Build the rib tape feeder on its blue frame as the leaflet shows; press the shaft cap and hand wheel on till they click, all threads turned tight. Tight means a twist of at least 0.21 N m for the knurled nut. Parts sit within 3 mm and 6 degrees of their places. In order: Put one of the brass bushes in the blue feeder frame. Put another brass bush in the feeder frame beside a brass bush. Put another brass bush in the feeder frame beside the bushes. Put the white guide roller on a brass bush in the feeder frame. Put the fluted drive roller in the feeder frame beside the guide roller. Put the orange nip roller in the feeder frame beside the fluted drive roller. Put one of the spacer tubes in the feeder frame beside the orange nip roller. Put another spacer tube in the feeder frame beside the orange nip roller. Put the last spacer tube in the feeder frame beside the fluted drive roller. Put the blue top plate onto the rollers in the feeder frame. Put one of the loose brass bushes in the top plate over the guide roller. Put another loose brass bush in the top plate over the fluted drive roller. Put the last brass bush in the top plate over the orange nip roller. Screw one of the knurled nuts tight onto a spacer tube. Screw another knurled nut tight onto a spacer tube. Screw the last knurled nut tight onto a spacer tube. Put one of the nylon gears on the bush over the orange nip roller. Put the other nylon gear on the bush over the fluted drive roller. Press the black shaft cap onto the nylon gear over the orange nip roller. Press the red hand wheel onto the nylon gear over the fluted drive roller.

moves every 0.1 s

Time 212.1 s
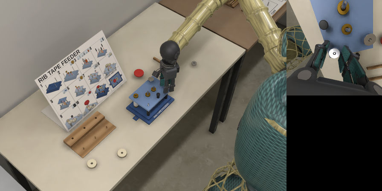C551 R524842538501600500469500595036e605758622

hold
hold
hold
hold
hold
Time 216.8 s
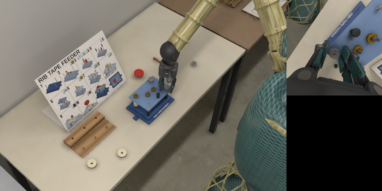C551 R524842538501600501402501522036e601708587

R499500500500464500500e503519522
R500500500500453500500
R500500500500448500500e504526527
R500500500500448500500e503527526
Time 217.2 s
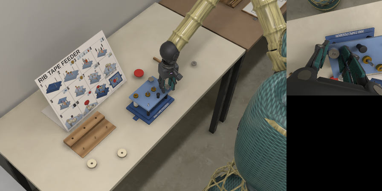C551 R524842538501600501412501453036e603717597

R500500500500448500500
R500500500500447500500e502523519
R500500499500448500500e502524518
R500501500500448500500
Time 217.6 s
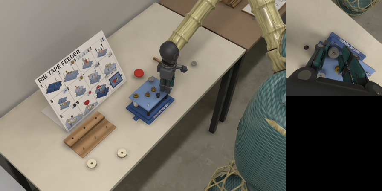C551 R524842538501600501462501408036e604727606

R500500500500447500500e501520514
R500500499500448500500
R500500500500448500500e501519512
R500500500500448500500
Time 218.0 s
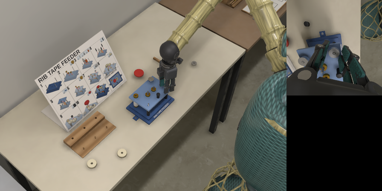C551 R524842538501600501548500412036e604735611

R500500500500447500500e501518511
R500500499500447501500
R500501499500447500500e500517509
R500500500500448500500
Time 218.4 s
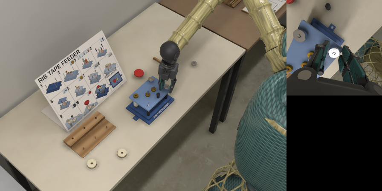C551 R524843538501600501597499474036e605743615

R500500500500448500500e502515508
R500499499500448500500
R500500500500447500500e500515507
R499500500500447501500
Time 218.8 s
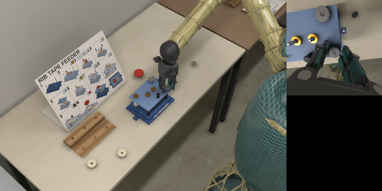C551 R524842538501600501586499550036e605749618

R500501500500448500500e501515507
R501500499500448500500
R500500499500449500500e501512505
R500500500500449500500
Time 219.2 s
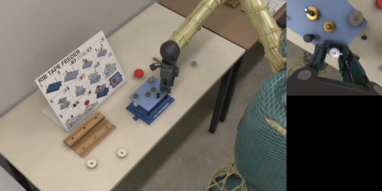C551 R524842538501600501534499594036e605754621

R500500500500450500500e500511504
R500500500500452500500
R500500500500467500500
R500500499500486500500
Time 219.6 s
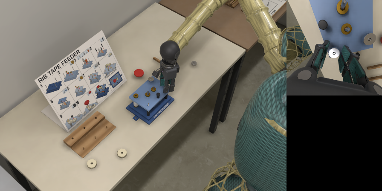C551 R524842538501600500468500595036e605757622

hold
hold
R500500500500501500478
hold
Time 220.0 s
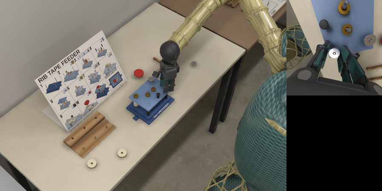C551 R524843538501600501468500595025e605757622

hold
hold
R500499499500501500500
R500499499500517500500e500500500
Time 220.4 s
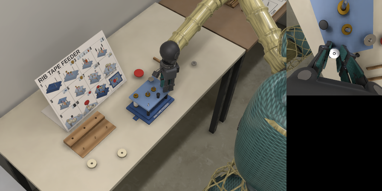C551 R524843538501600501472500596024e605757622

R500499499500538500500
R500499499500550500500e500491497
R500499499500552500500
R500499499500552500500e500489496
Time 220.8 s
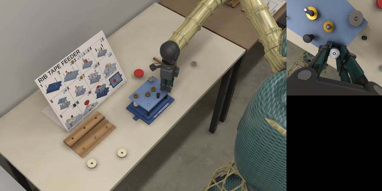C551 R524843538501600501543499590024e605754621

R500499499500552500500
R500499499500552500500e500489496
R500499499500552500500
R500499499500551500500e500488495
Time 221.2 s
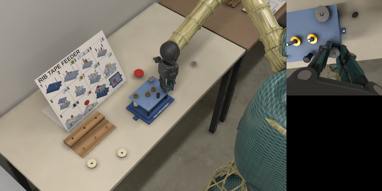C551 R524843538501600501594499533024e605749618

R500499499500552500500
R500499499500551500500e500487494
R500499499500552500500
R500499499500552500500e500486493
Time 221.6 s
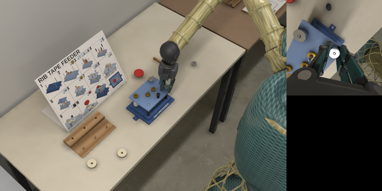C551 R524843538501600501590500457024e605743615

R500499499500552500500
R500499499500552500500e499486492
R500499499500552500500
R500499499500552500500e499484490
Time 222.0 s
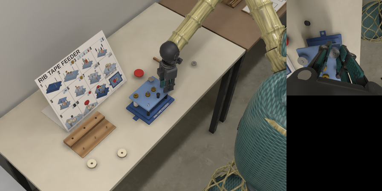C551 R524843538501600501532501405024e604736612

R500499499500551500500
R500499499500551500500e499483489
R500499499500552500500
R500499499500552500500e499481486
